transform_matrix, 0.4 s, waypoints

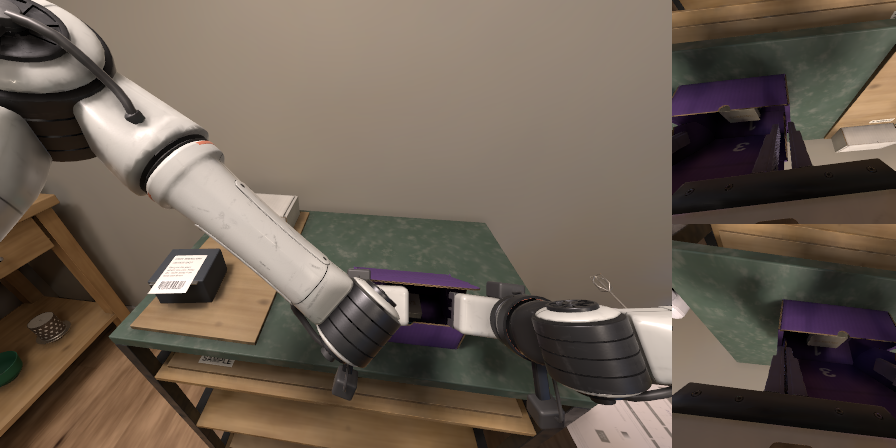R 490 -172 987, 72 3 -70, -1 100 3, 2. L 486 20 989, 72 2 -69, -6 100 -3, 16. Base. Camera 157 14 1374, 81 12 -57, 15 -99 0
right matrix: -0.696 -0.011 0.718 0.490 0.014 0.999 0.029 -0.172 -0.718 0.030 -0.696 0.987; gripper: 0.002
left matrix: -0.690 -0.056 0.722 0.486 -0.062 0.998 0.018 0.020 -0.721 -0.032 -0.692 0.989; gripper: 0.016
base: 0.000 0.000 0.000

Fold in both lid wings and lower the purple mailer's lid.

right matrix: -0.699 -0.011 0.715 0.491 0.017 0.999 0.032 -0.172 -0.714 0.034 -0.699 0.987; gripper: 0.000
left matrix: -0.777 -0.059 0.627 0.465 -0.064 0.998 0.015 0.022 -0.626 -0.029 -0.779 1.009
